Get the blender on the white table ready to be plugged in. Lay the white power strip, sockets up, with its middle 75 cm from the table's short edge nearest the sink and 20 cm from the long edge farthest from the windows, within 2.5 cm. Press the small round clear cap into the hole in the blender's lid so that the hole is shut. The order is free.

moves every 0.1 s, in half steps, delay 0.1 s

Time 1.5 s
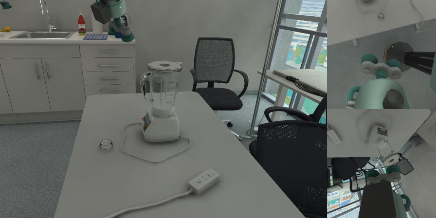C525 R475518401511585552423474559040e408434383 L363510466539591486467499405040e270451446

hold
R497506502499496498500
R495516506498490494500e505508525
R490530514496484491500e508518548
R486542519494476485500e510524556
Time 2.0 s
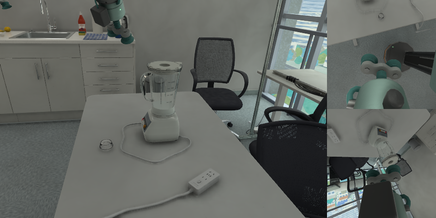C525 R474521402511585551420477555040e408434385 L363510465539591486467499405040e270451446

R483550524493472483500
R483552524492470481500
R481554522492468481500
R481554522494468480500
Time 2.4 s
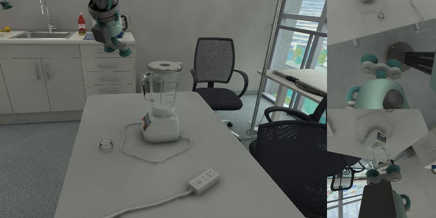C525 R471531407512586549408491538040e410439395 L363510466539591486467499405040e270451446

R481554525494468480500
R481552525492468481500
R480554524492468481500
R480554524494470480500
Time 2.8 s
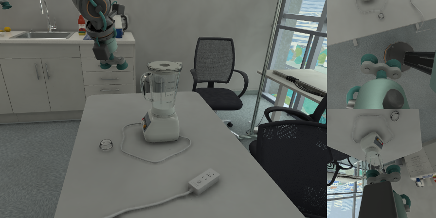C525 R466544413513587547401508512040e412446406 L363510466539591486467499405040e270451446

R481554522494470480500
R483552524492468481500
R483552524492468481500
R481554525492470481500
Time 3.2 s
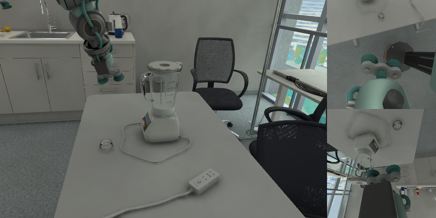C525 R463555418514588545402520491040e413451413 L363510466539591486467499405040e270451446

R480554524494470480500
R481554522494468480500
R481552522492468481500
R483552524492468481500
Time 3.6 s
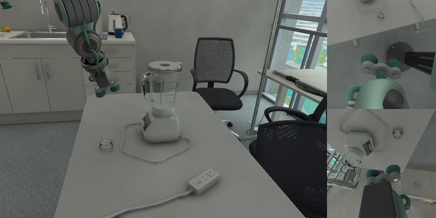C525 R459566423517588544411533468040e414460422 L363510466539591486467499405040e270451446

R483554524494470480500
R480554524494470480500
R480554524492468481500
R483554524492468481500e470560540
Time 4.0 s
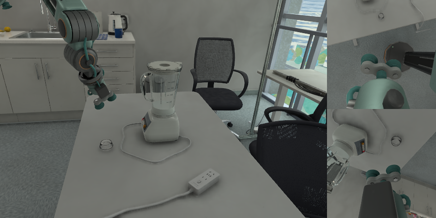C525 R455578428519588543426542447040e411470430 L363510466539591486467499405040e270451446

R483554524492470481500e467562537
R483554524494468480500e477546526
R481552522494468480500e490528514
R481552522492468481500e494518509
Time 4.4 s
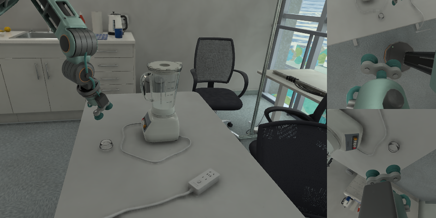C525 R451590434522587543447548430040e405482438 L363510466539591486467499405040e270451446

R481550522492470481500e494522509
R484550523492472481500e491528511
R486542519494476485500e491526511
R489530515496482488500e493520507
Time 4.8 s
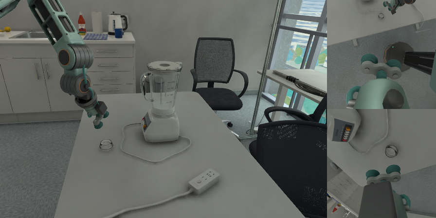C525 R447601438524587543471549418040e404487440 L363510466539591486467499405040e270451446

R493518507498490494500
R498506501499496498500
hold
hold
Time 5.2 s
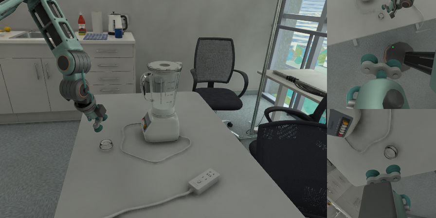C525 R446604440525586544478549416040e403490441 L363510466539591486467499405040e270451446

R498502501500500500460
R501510504495500503500e507500500
R502518511489500505500e515496497
R506530520482500510500e525498497
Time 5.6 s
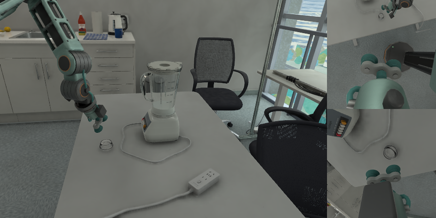C525 R446605441523588542477547414000e404490441 L363510466539591486467499405040e270451446

R507540524477500513500e524508500
R508548529473500517500e522522504 L500500500
R507550532471500518500e519532506
R505550533472500519500e520538508
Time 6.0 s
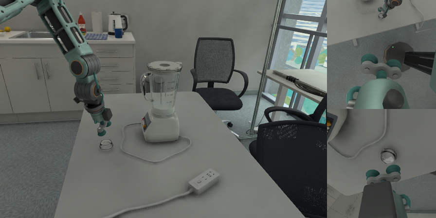C525 R448614446514596526474529408000e409492441 L363510466539591486467499405040e270451446

R506548530475500517500e526542506
R506546520481500511500
R504542512486500507500
R501534504
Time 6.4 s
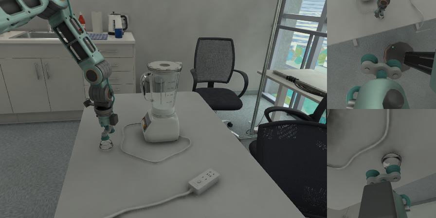C525 R449624452504599510472510405000e413501442 L363510466539591486467499405040e270452446

R498526501
R500514500
R499506498
R499488498508500497500
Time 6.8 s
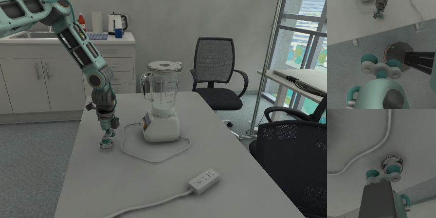C525 R449628452503600506472507404000e415506443 L362510465539591486467499405040e270451446

R499464498513500494500
R500434500518500490500
R499420498519500489500
R499430498518500490500e470442489
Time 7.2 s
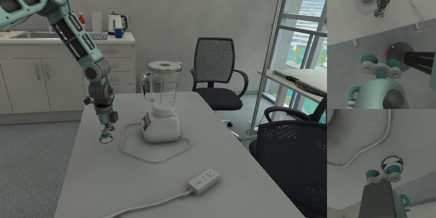C525 R449619452506599512472513405000e413499442 L363510466539591486467499405040e270452446

R500448500514500493500
R501474502
R501492502508500497500
hold
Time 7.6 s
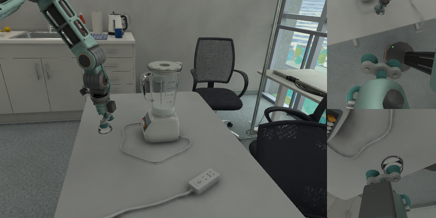C525 R449610452510598517472519406000e408489440 L363510466539591486467499405040e270452446

R500500500508500497500
hold
R501500502508500497500
hold
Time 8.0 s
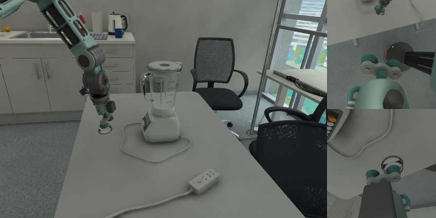C525 R449610452511598518472520406000e408489440 L363510466539591486467499405040e270452446

R500502500508498497500
R500500500
hold
hold
hold
